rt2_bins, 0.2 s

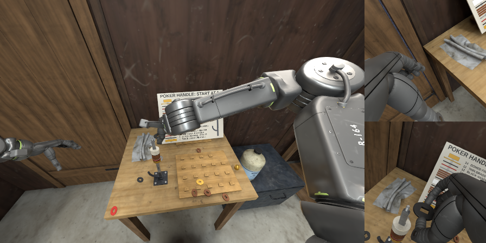R 460 4 298, 5 36 -93, 100 -8 2, 12, tips 14 22 90, 15 56 92, 6 37 56, -8 35 50, -18 34 45. L 521 370 202, -9 -33 -94, -97 26 0, 81, tips 13 10 103, 18 -89 104, 3 -90 105, -11 -90 102, -24 -88 86. Base. Camera 138 -16 621, 76 -16 -62, -21 -98 0

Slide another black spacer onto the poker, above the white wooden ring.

0 129 135 127 128 126 124 227 128 128 128 128 128 128 128 128 128 128 128 128 128 128 128 128 128 128 128 128 128 0 128 128 128 128 128 128 128 128 128 128 128 128 128 128 128 128 128 128
